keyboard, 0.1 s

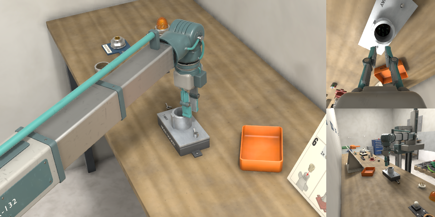R 12 859 1212, 0 100 0, 58 0 82, 20. Base. Camera 971, -4 57 82, 100 7 0

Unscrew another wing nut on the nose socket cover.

> d3 f8 s5 e6
